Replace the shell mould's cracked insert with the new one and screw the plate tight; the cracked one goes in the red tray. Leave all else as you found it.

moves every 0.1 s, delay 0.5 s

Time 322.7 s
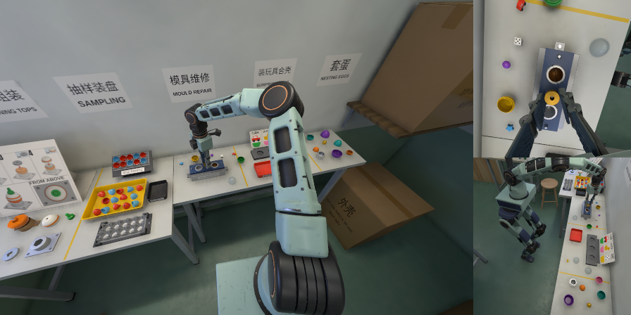C546 R464655392500600500571500429029e532553346 E491546

hold
R500500500500500500500
hold
hold
hold
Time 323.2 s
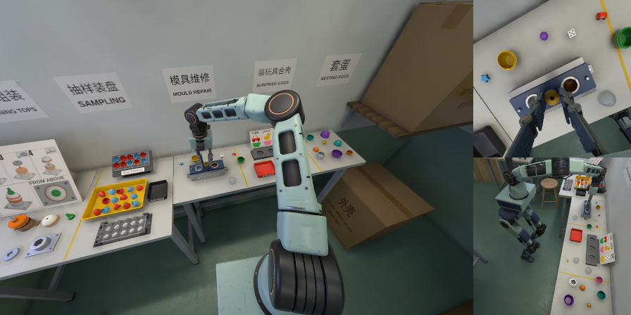C546 R464655392500600500600500506029e536559348 E491546

R500500500500500500500
hold
hold
hold
hold
R500500500500501500510
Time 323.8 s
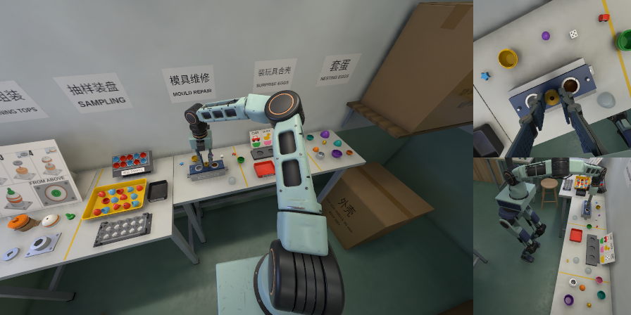C546 R464655392500600500600500507029e535559349 E491546

R500500500500501500509
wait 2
R500500499500511500500
R500498500500533500500
R500498500500550500500
R499499500500556500500e493489495
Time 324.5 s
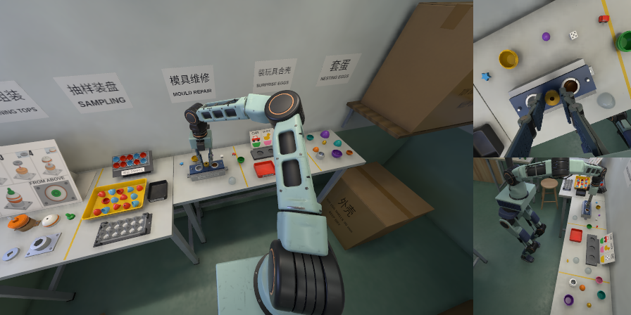C546 R464654392500600500600500507037e535559348 E491546

R500500499500555500500
R500500500500555500500
R500500500500555500500e491489495
R500500500500556500500
R500500500500555500500
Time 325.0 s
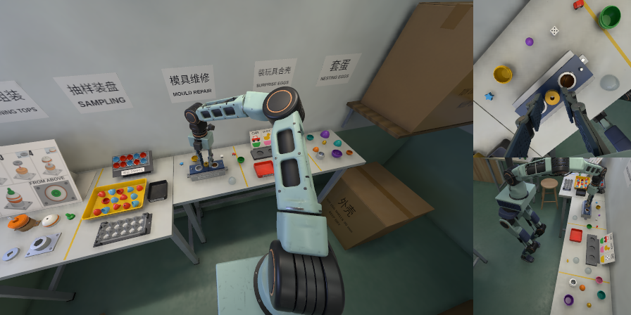C546 R464654392500600500594500465038e533555347 E491546

R500500499499555500500
R500500500499555500500e490492494
R500500500500555500500
R500500500500556500500
R500500499500555499500
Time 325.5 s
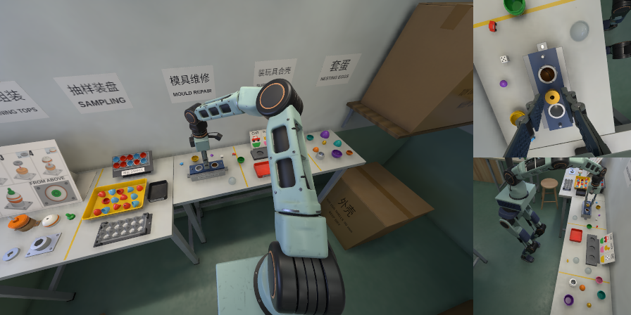C546 R464654392500600501516501401038e529549344 E491546

R500500500500555499500e488493493
R500500500500555500500
R501501501500555500500
R500501500500555500500
R500500500500555500500
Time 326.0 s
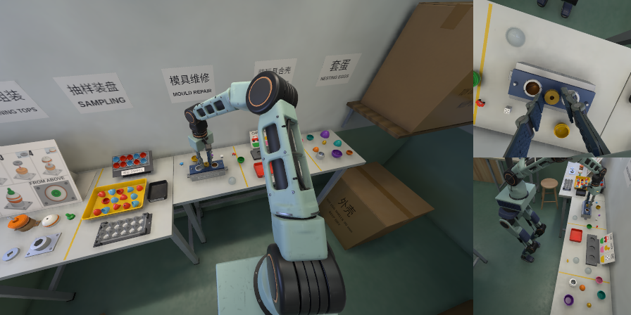C546 R464654392500600500423500436038e522543340 E491546

R500500500500555500500e487495493
R500500500500556500500
R500500500500556499500
R500500500500555499500
R500500500500555500500e488497493
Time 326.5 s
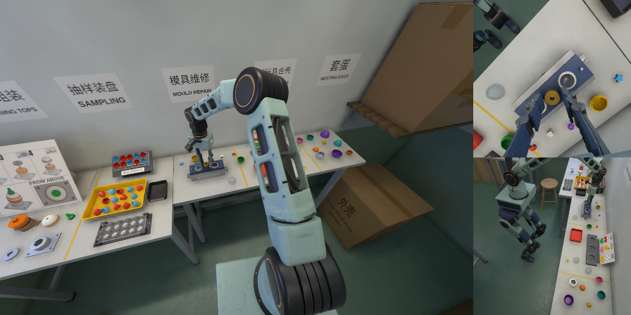C546 R464654392500600500406500535038e515540336 E491546

R501500500500555500500
R501500500500555500500
R499500500500545499500
R500500500500523499500
hold
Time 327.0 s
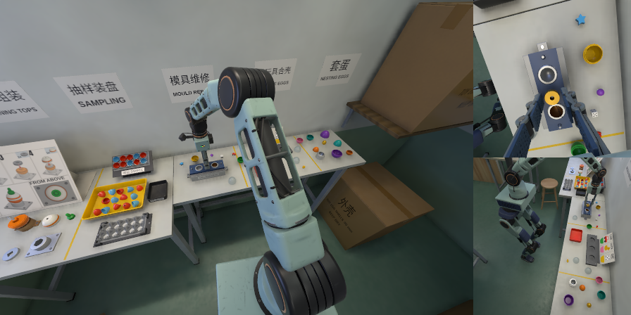C546 R464654392500600500482500598038e506537332 E491546

hold
R500500500500499500483
hold
hold
R500500500
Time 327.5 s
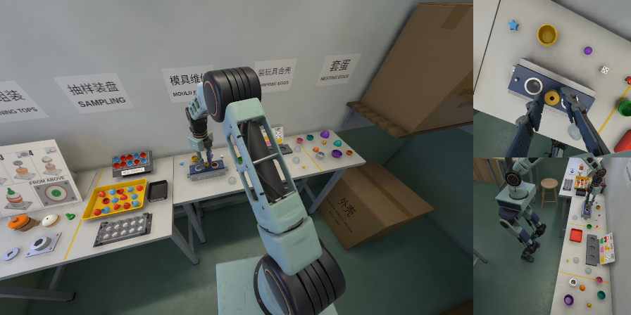C546 R464654392500600500561500579038e500536328 E491546

hold
hold
R500500500501490500500
R500500500500468500500
R500499500500451500500e516502509
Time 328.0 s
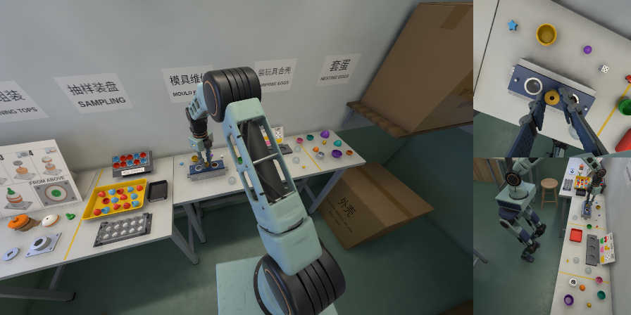C546 R464654392500600500561500579029e500536328 E491546

R500499500500445501500
R500499500500444501500
R500498500500444500500
R500498500499445500500
R500498500499445501500
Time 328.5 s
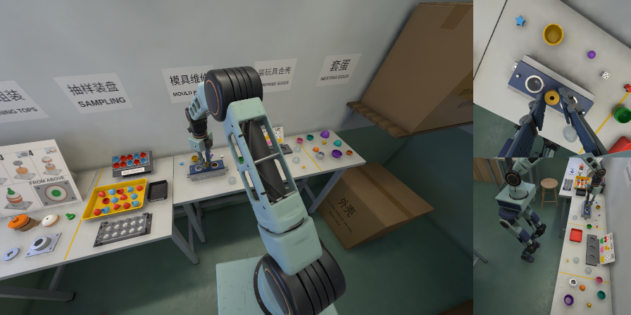C546 R464654392500600500543500590028e501536329 E491546

R500498500499445501500e517505509
R500498500500444500500
R500497500500444500500
R500497500500444500500e517508509
R500497499500445500500
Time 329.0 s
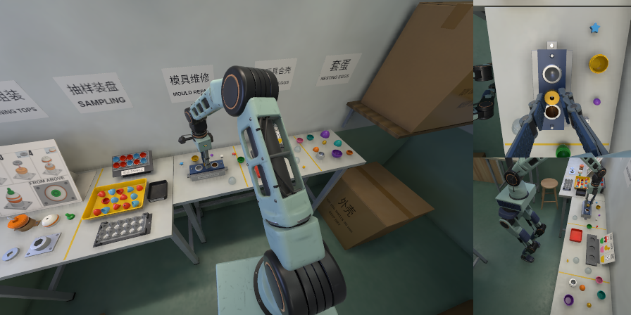C546 R464654392501600501443500582028e510538333 E491546

R500497500499445501500
R500497500499445500500
R500497500500445500500
R500497500500445501500
R500497500500444501500e515510508
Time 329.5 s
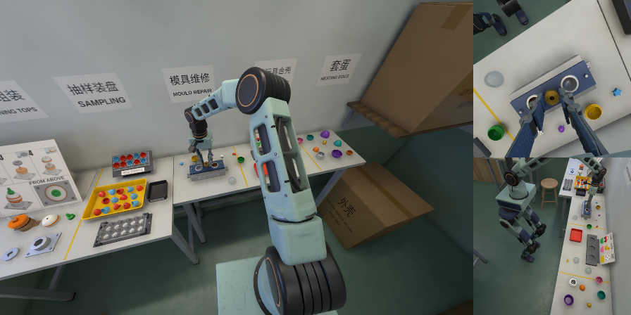C546 R464654392501600501400501492028e518541338 E491546

R500497500500445501500
R500497500500445501500
R500497500500444501500e512511506
R500497500500445500500
R500497501500445500500
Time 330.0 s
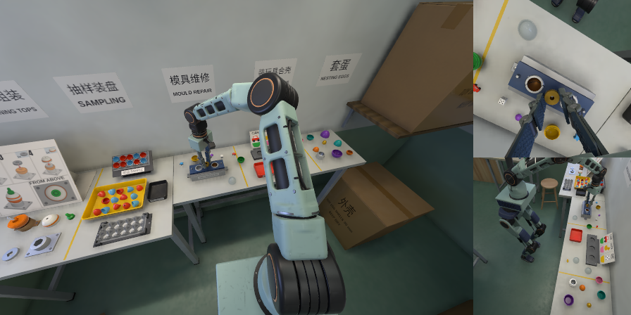C546 R464654392501600500456500410028e525546342 E491546

R500497501500444501500e511512506
R500497501500445501500
R500497501501445501500e510512505
R500497501501455501500
R500497501501477501500
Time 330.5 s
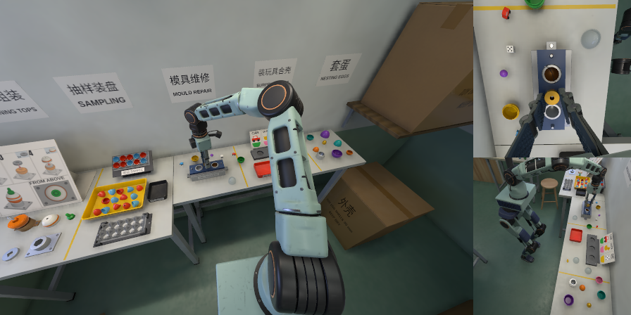C546 R464654392500600500556500417028e531552345 E491546

hold
hold
R500500500500500500500
hold
hold
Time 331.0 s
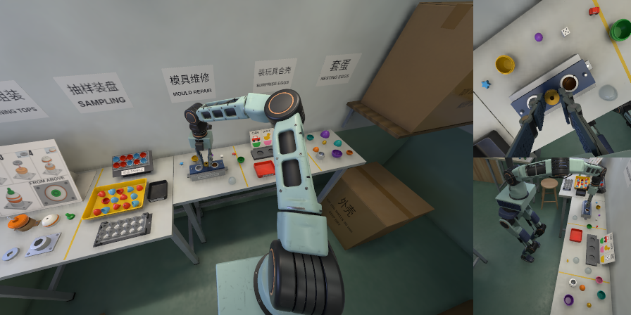C546 R464654392500600500600500500028e535558348 E491546

hold
R500500500500500500500
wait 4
R500500500500501500510
hold
hold
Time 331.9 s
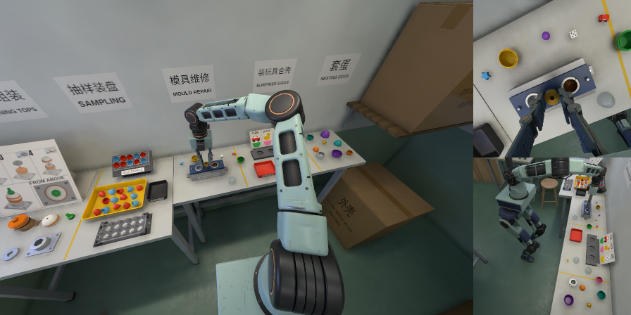C546 R464654392500600500600500507028e536559348 E491546

hold
R500500499500513500500
R500498500500535500500
R499498500500550500500e494489495
R499499500500555500500
R500500500500555500500
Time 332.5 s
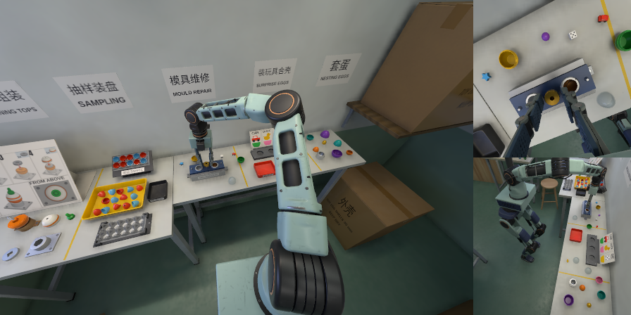C546 R464654392500600500600500507038e536558348 E491546

R500500500500556500500e491489495
R500500500500555500500
R500500500500556500500
R500500500500556500500
R500500499499556500500e490492495
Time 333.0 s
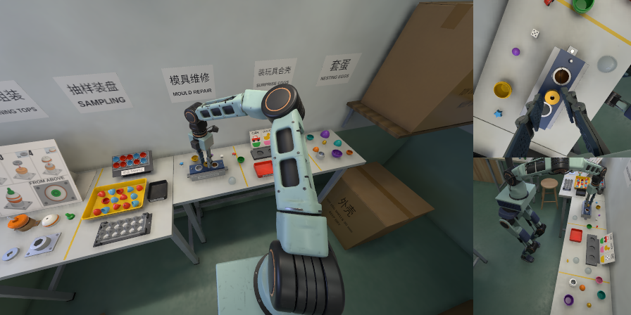C546 R464653392500600500577500436038e533554346 E491546

R500500500499555500500
R500500500500555500500
R500500500500556500500
R500500500500555500500
R500501500500555499500e488494494
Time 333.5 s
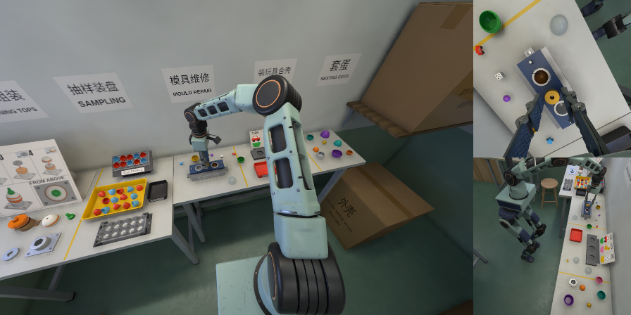C546 R464654392500600501483501401038e527547343 E491546

R500500500500556499500
R501500500500556500500
R500500500500556500500
R500500500500554500500
R500500500500555500500
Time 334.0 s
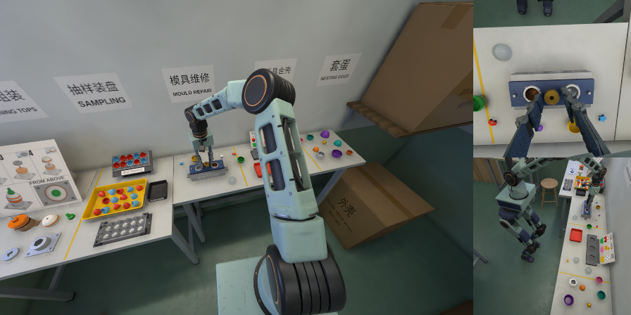C546 R464654392500600500407500464038e520542339 E491546

R500500500500556500500e488495493
R500500500500556500500
R500501500500556499500
R500501500500555499500
R500500500500555500500
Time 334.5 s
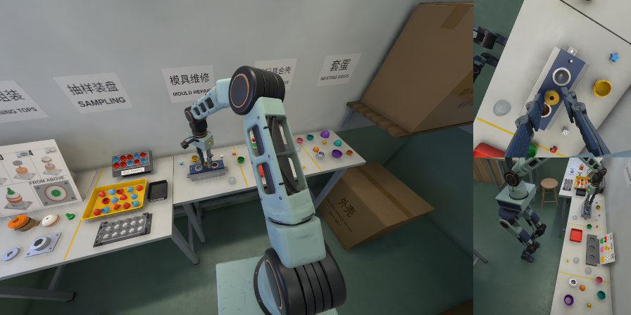C546 R464654392500600500422500563038e513539335 E491546

R501500500500555500500e488498493
R501500500500543499500
R500500500500521499500
hold
hold
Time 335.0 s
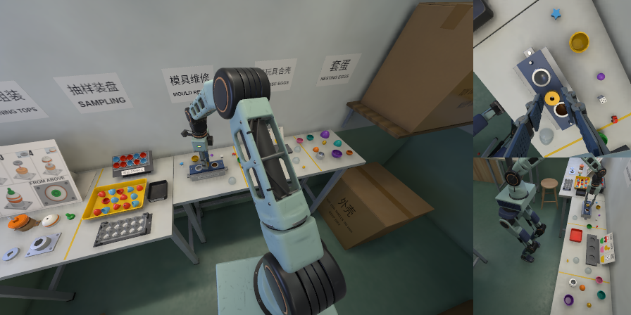C546 R464654392500600500516500599038e505537331 E491546

R500500500500499500483
hold
hold
hold
hold
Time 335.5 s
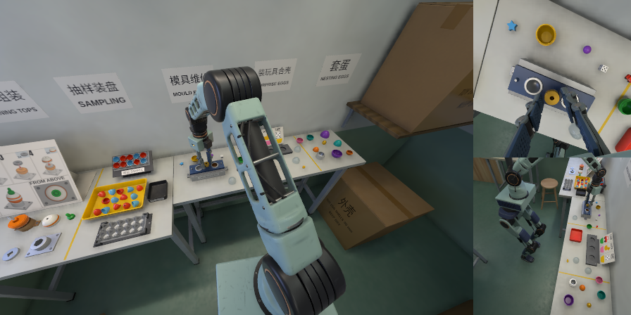C546 R464654392500600500561500579038e500536328 E491546

hold
R500500500500488500500
R500500500500467501500
R500499500500452501500
R500499500500448500500e516502508
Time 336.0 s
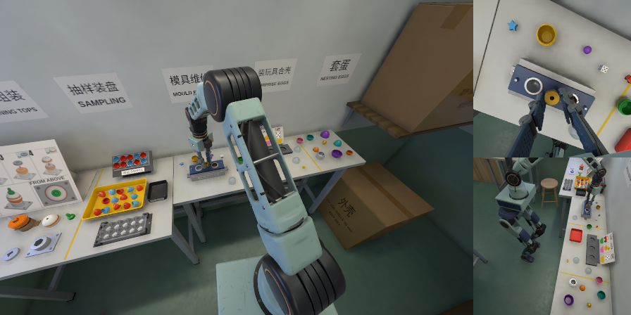C546 R464654392500600500561500579029e500536328 E491546

R500499500500447500500
R500498500500447501500
R500498500500447501500
R500498500500446501500
R500498500500447500500
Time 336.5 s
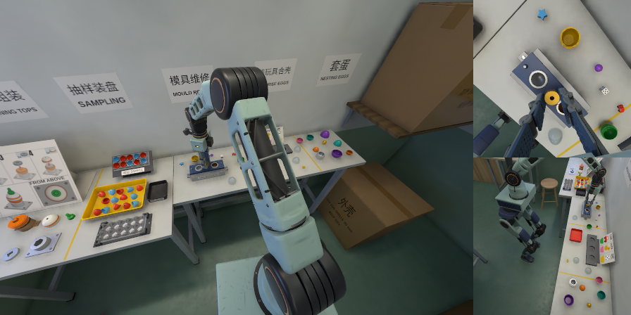C546 R464654392500600500514500599029e503536330 E491546

R500498500500448500500e516506509
R500498500499447501500
R500497500499447501500
R500497500500447500500
R500497500500448500500
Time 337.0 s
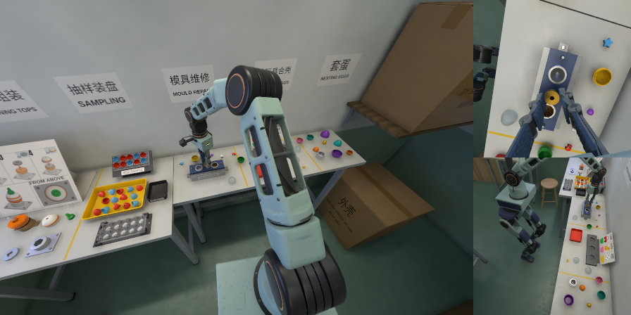C546 R464654392500600500424500565029e511538334 E491546

R500497500500448501500e515508508
R500497500500446501500
R500497500500447501500
R500497500500447500500
R500497500500447500500e513510507
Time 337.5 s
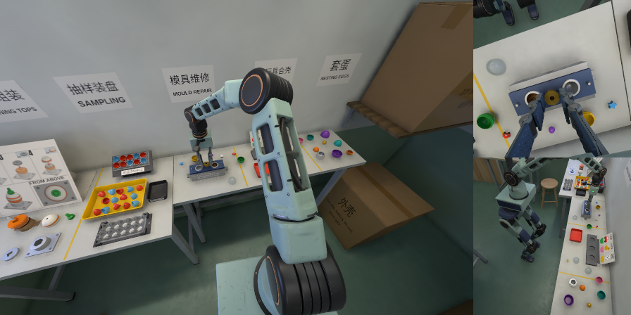C546 R464654392500600500404500472029e519541338 E491546

R500497500500447501500
R500497500500447501500
R500497500500448501500
R500497500500448500500e510511506
R500498500500448500500
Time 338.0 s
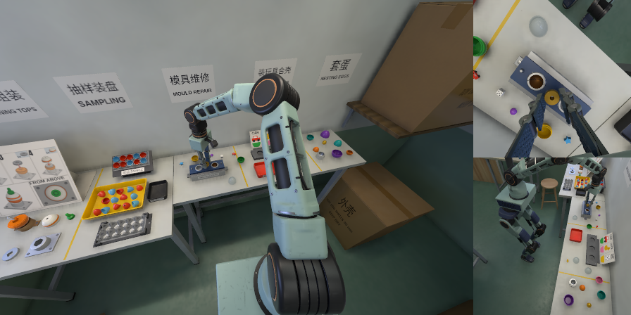C546 R464654392501600500472500404029e525546342 E491546

R500500500500447500500
R500500500500447500500
R500499500501447500500e509512505
R500499500500447500500
R500500500500460500500
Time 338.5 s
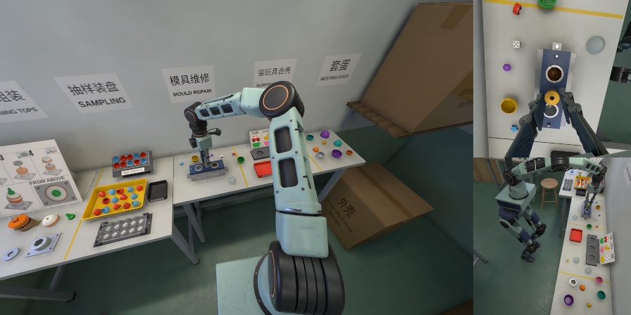C546 R464653392500600500565500424029e531552346 E491546

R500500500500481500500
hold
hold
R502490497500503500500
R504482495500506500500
